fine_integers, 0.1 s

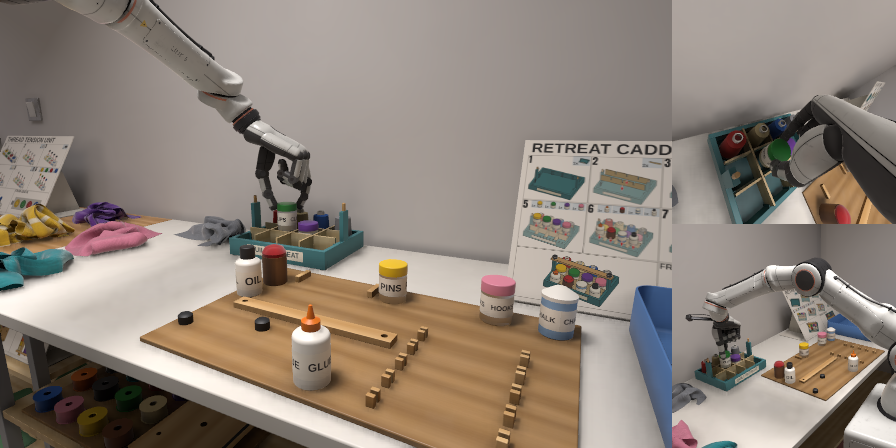R 846 -76 118, 0 0 -100, 54 -84 0, 23, tips 21 36 176, 22 98 178, 9 64 89, -14 61 79, -31 60 72. Base. Camera -17 -573 298, 89 38 -23, 39 -92 -1
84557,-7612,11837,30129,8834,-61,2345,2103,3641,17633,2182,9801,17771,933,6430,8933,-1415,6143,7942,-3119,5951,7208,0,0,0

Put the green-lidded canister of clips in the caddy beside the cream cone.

84492,-7626,9573,30115,8830,17,842,2254,5374,17231,2366,8143,17356,934,6440,8936,-1434,6182,7908,-3066,5947,7211,-10,-20,0
